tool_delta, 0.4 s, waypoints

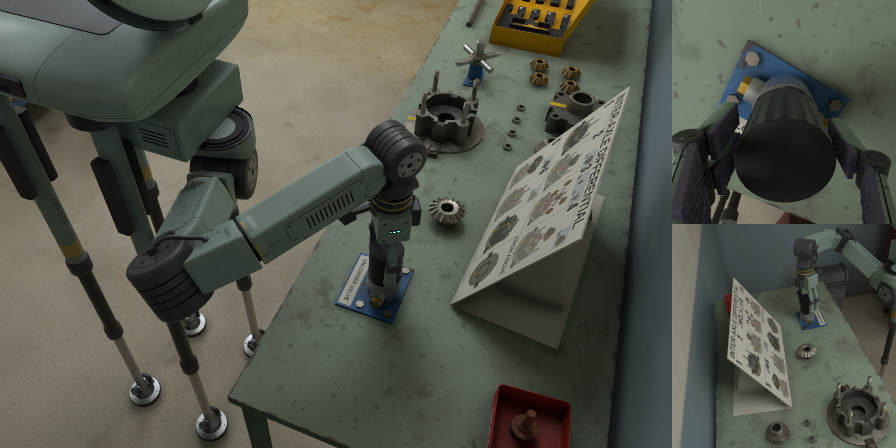R 87 778 634, 1 100 0, 11 0 -99, 70. Camera 865, 0 73 68, 100 0 0

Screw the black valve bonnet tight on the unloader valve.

R500500501500500493474
